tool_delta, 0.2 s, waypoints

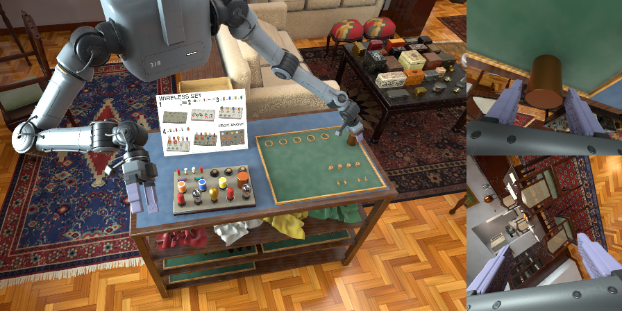R -229 735 461, 24 47 -85, 14 85 51, 94. L 611 1138 1147, 41 89 19, -42 0 91, 64. Base. Camera 2030, 0 75 66, 100 0 0

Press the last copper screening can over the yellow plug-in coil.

R500500500 L500500500500500500494 B500500500
